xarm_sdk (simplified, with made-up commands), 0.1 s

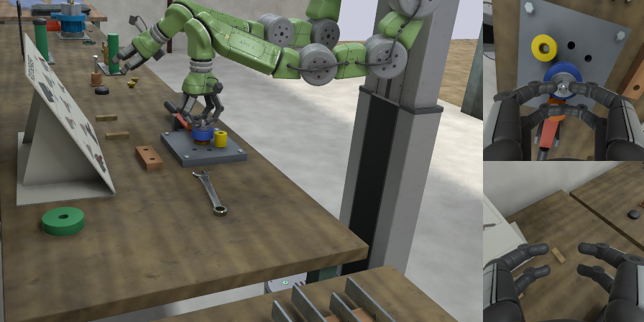R 706 -284 1060, 58 -46 -67, -62 -79 0, 39, tips 19 -27 130, 18 28 130, -18 27 130, -18 -28 130. L 557 -12 959, 0 0 -100, 97 22 0, 13, tips 19 13 130, 18 -16 130, -18 -5 129, -18 5 129. Base. Camera 1017 1225 1424, -40 -83 -39, -91 41 7
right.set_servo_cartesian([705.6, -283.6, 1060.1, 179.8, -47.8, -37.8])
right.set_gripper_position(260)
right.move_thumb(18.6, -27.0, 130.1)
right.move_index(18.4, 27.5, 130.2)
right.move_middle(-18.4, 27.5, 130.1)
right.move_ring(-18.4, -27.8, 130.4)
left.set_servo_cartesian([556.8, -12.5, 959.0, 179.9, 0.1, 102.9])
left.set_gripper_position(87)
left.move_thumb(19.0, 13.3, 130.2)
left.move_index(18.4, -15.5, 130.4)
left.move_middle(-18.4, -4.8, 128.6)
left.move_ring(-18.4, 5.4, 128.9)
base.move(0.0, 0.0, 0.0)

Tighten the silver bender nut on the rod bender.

right.set_servo_cartesian([706.2, -283.9, 1059.7, 179.7, -47.8, -37.7])
right.move_index(18.4, 27.8, 130.1)
right.move_middle(-18.4, 28.3, 130.1)
right.move_ring(-18.4, -27.6, 130.3)
left.set_servo_cartesian([554.2, -13.2, 954.3, 179.9, 0.1, 95.8])
left.set_gripper_position(0)
left.move_thumb(18.5, -6.2, 116.5)
left.move_index(18.4, 14.3, 108.6)
left.move_middle(-18.4, 20.0, 108.4)
left.move_ring(-18.4, -19.9, 107.7)
